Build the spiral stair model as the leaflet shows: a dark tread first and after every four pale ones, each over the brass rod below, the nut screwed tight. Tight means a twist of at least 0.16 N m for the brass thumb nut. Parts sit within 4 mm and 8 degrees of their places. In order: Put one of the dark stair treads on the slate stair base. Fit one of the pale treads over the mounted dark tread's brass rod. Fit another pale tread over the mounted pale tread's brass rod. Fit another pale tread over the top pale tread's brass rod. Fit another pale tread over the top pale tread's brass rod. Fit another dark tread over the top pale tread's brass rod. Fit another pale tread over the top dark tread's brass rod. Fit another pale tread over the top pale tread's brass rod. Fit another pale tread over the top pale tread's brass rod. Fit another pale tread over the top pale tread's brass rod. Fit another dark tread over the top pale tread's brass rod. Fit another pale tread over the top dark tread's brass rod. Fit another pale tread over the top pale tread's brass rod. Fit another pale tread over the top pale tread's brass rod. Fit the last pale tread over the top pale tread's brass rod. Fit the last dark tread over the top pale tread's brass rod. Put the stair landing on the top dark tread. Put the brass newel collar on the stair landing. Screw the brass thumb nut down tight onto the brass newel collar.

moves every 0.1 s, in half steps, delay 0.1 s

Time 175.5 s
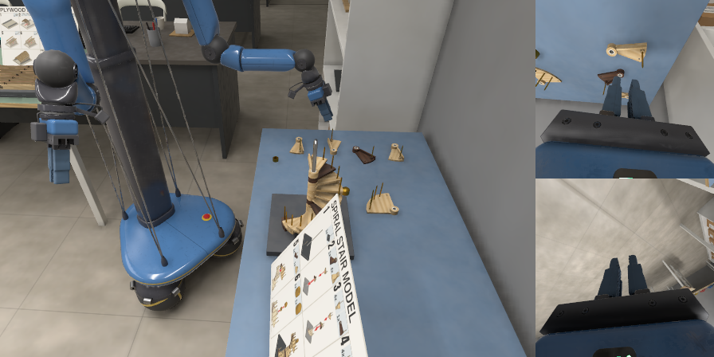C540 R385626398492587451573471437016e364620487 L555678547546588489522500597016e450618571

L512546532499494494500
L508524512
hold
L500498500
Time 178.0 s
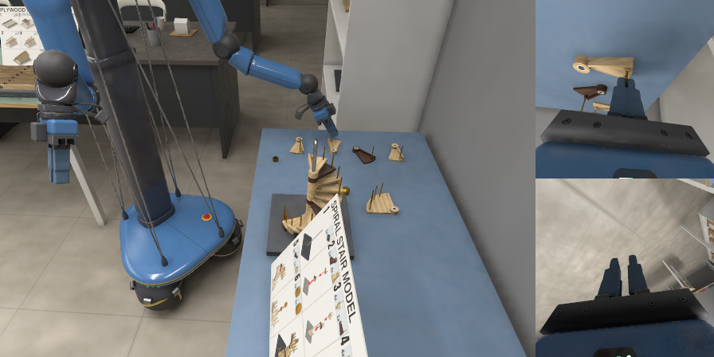C540 R385626398492587451573471437016e364620487 L562696550549587490520500598003e461615570

L500462500
L497434493
L492408477500496500500
L487396457500492500500
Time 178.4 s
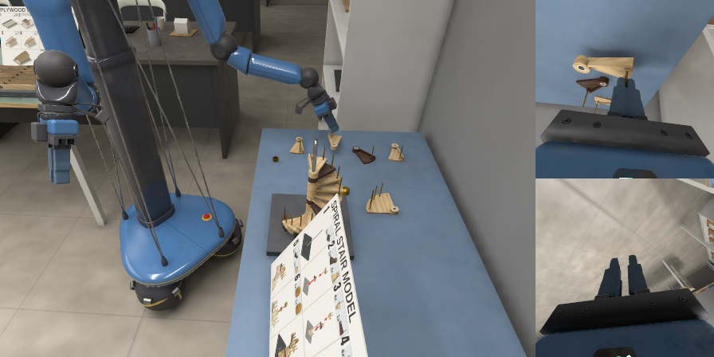C540 R385626398491587451573471437016e364620487 L562685549549587490519500598003e456616570

L482400440500490500500
L476410427500488500500
L473416420500488500500
L472420418500490500500
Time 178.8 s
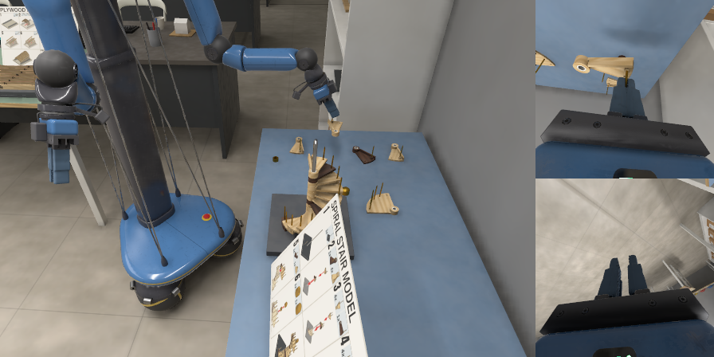C540 R385626398491587451573471437016e364620487 L557664535550586494511500599003e453617566

L470422415500490500500
L467424412500490500500
L464428411501490502500
L464428411499490503500
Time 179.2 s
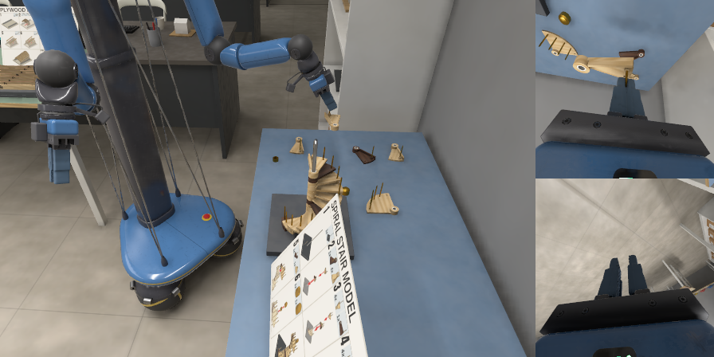C540 R385626398491587451573471437016e364620487 L550647516550586499503500600003e456615558

L461430410498490501500
L460432411500490500500
L460434411500490500500
L457436410500490500500
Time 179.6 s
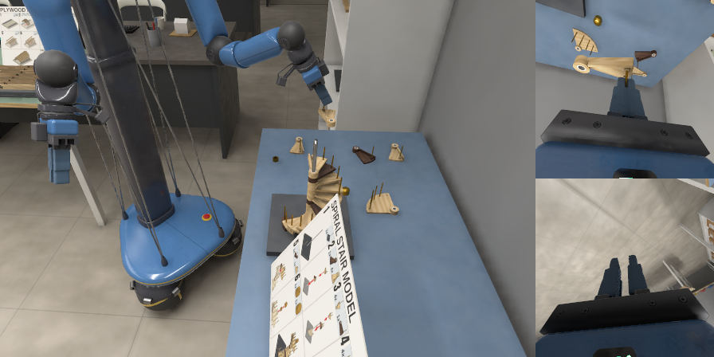C540 R385626398491587451573471437016e364620487 L541631496550586502495500600003e460610546

L456436408500492500500
L455442406500492500500
L455448404500492500500
L459462413
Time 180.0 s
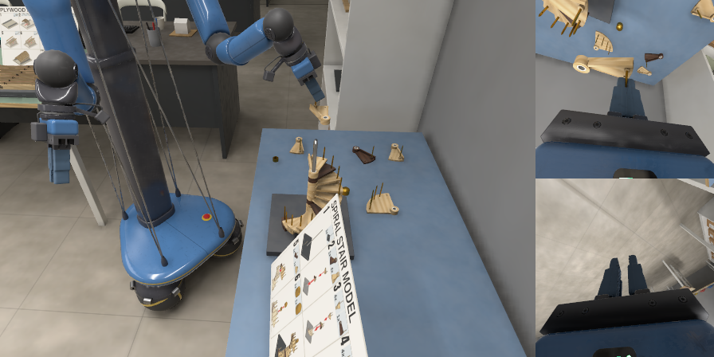C540 R385626398491587451573471437016e364620487 L531618476550586506489500599003e461601529

L471482430498498501500
L483496457
L494500483
hold
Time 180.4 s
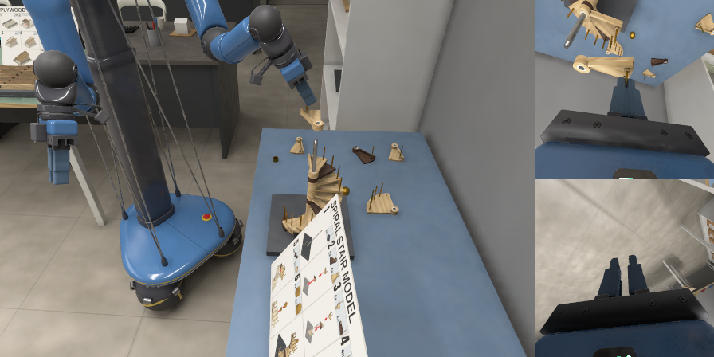C540 R385626398492587451573471437016e364620487 L526615462550587507487500599003e461596522

hold
hold
L496500486
L493500475500498500500
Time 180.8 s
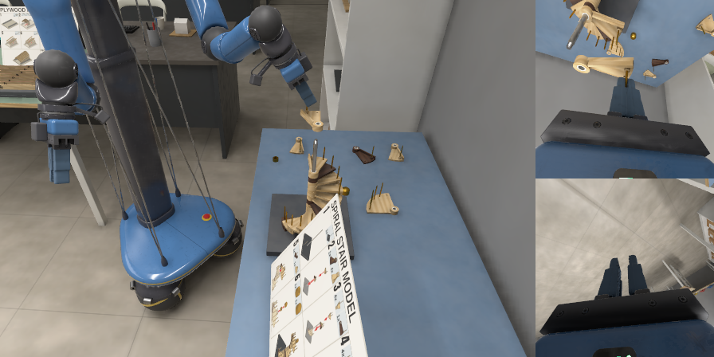C540 R385625398491587451573471437016e364620487 L526615462550587506487500599003e461596522

L493502470
L493506475500498500500
L495508485
L499508492
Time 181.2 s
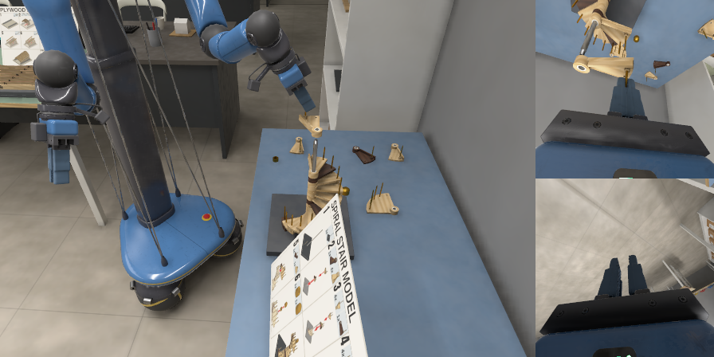C540 R385626398492587451573471437016e364620487 L524616456549587508485500599003e461593518

L501510497
L500512500
L498514501
L498514501
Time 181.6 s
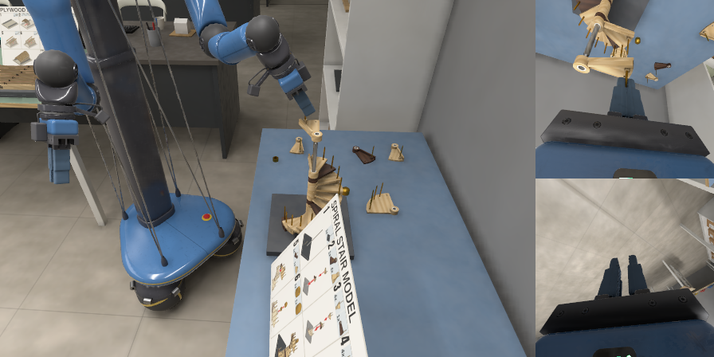C540 R385626398492587451573471437016e364620487 L524618456549587507485500599003e460593519

L500508500
L500502500
hold
hold
L500518500
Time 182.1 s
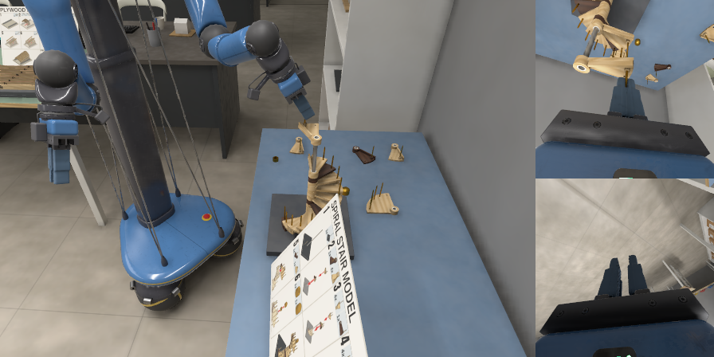C540 R385626398492587451573471437016e364620487 L524620456550587507485500599003e460594519

L498538501
L498542501
L500536500
L500530500
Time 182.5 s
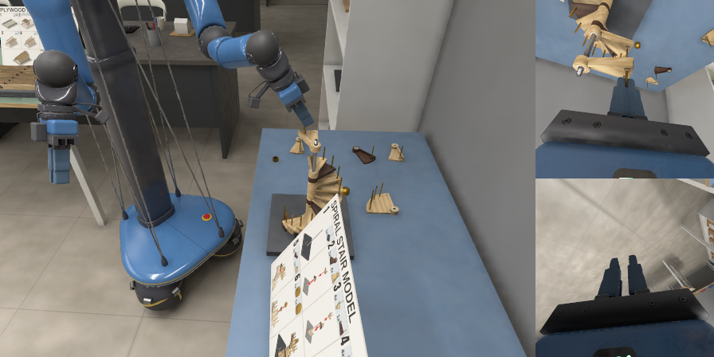C540 R385626398492587451573471437016e364620487 L524629455550587507485500599003e459595520

L498524501
L500530500
L501538502500502500500
L501542502500504500500
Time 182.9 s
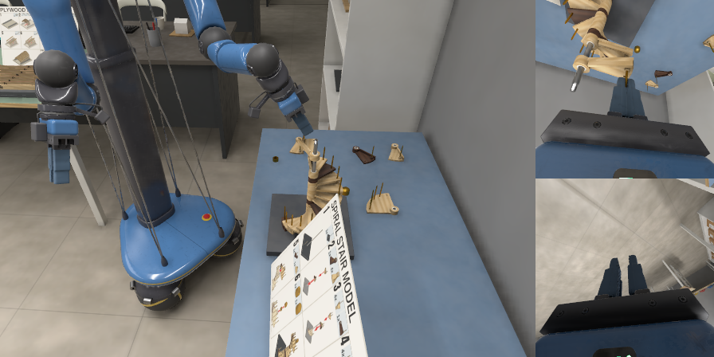C540 R385626398492587451573471437016e364620487 L524635455550587507485500599003e459597522

L503540501
L501530502500502500500
L501518502
hold
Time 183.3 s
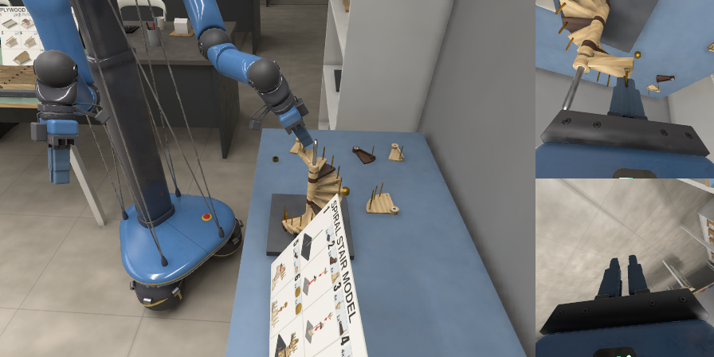C540 R385626398491587451573471437016e364620487 L525643456550587506487500599003e458598523

hold
hold
L500500500502500499513
hold
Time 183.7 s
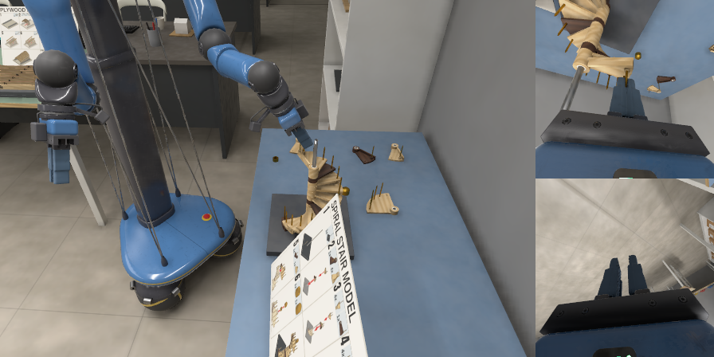C540 R385626398492587451573471437016e364620487 L525643456550586506487500599003e458598523

hold
hold
L500496500
L498478501
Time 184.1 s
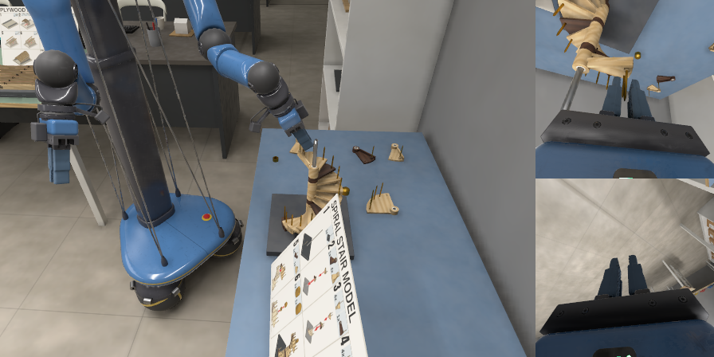C540 R385626398492587451573471437016e364620487 L525643456550586507487500599016e458598523

L498456501
L500436500
L500430509500498500500
L501458550500494500500
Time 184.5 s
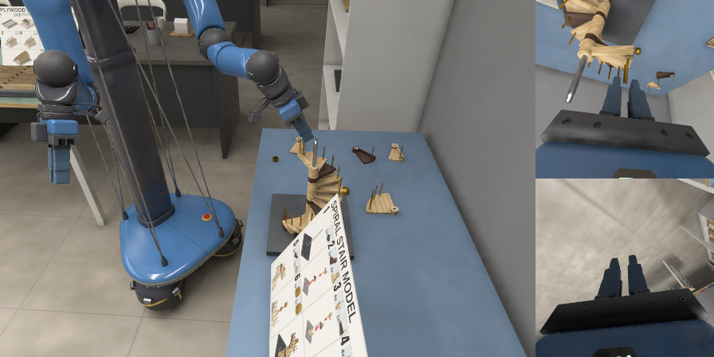C540 R385626398492587451573471437016e364620487 L525632456550586506487500599016e459597522

L500496592500492500500
L502528611500490500500
L502548611500490500500
L501562605500492500500
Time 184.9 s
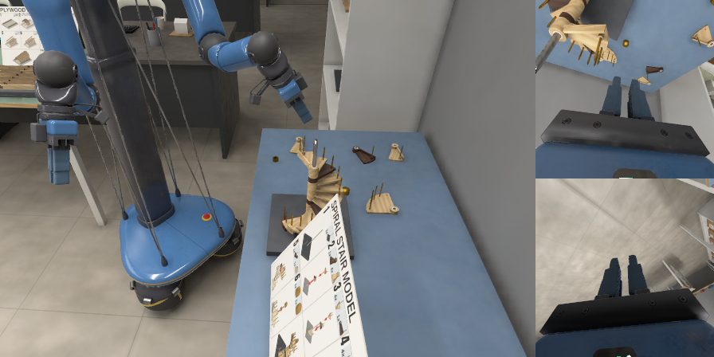C540 R385626398492587451573471437016e364620487 L525633475550586509481501598016e455608537

L499566599500492500500
L500570597502492499500
L499572595502492499500
L500574592500492500500
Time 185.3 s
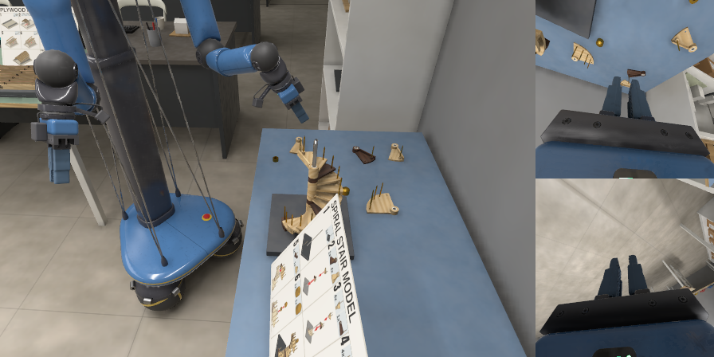C540 R385626398492587451573471437016e364620487 L525648497549586512476501597016e448616554

L499576590500494500500
L499578586500494500500
L498582584500494500500
L499584580502494499500
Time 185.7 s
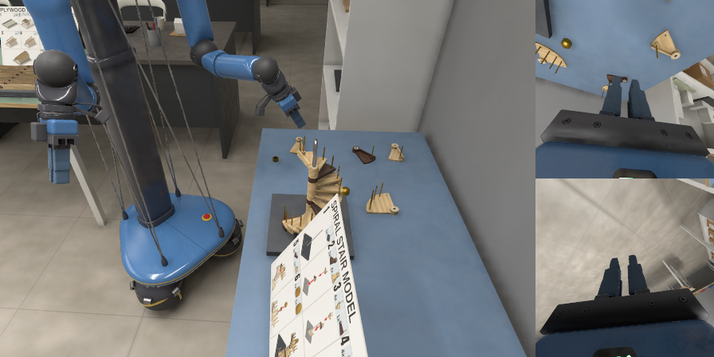C540 R385625398492587451573471437016e364620487 L525665517548587514471501596016e439619567

L498584573502494499500
L501568556
L501550537
L499526518
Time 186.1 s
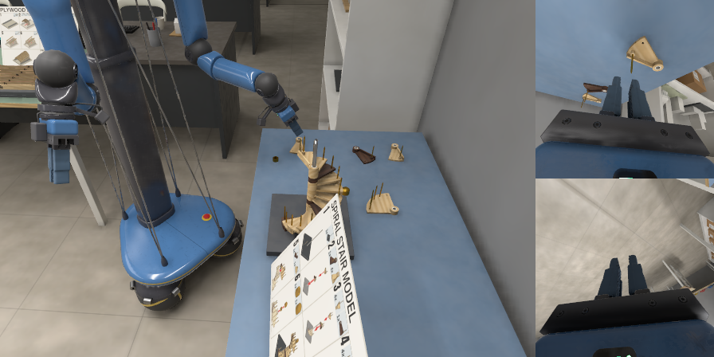C540 R385626398492587451573471437016e364620487 L525682532548586516468500595016e435620572

hold
L500498500
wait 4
L502498499
hold
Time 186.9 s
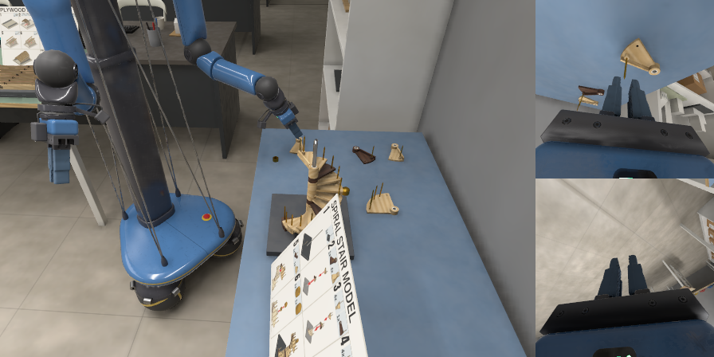C540 R385626398492587451573471437016e364620487 L525684533548586516468500595016e435620573

hold
hold
L505514502
L511530506
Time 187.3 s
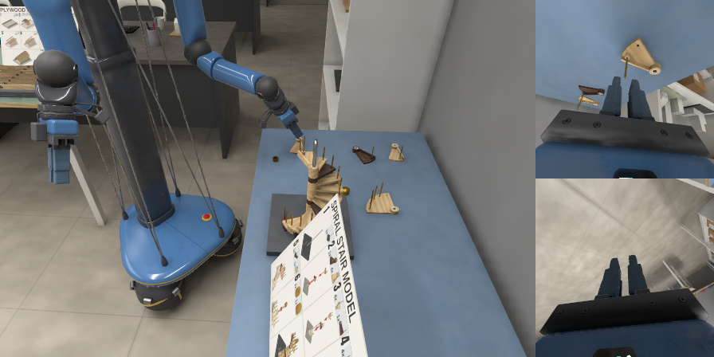C540 R385626398492587451573471437016e364620487 L525685533548586516468500595016e435620572

L519544507501498502500
L520552506
L516540506
L509522505
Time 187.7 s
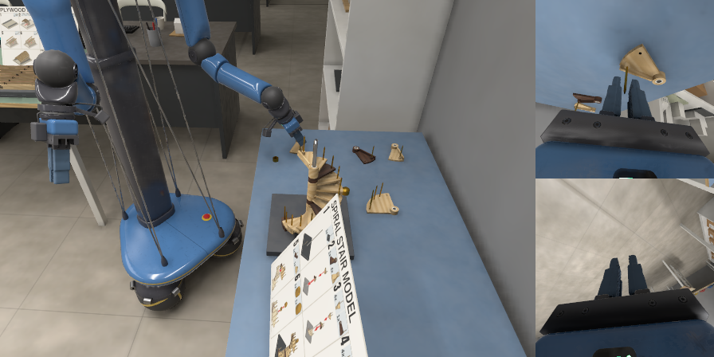C540 R385626398491587451573471437016e364620487 L529695534547587517467499594016e440619569

L504508500
L500502500
hold
hold
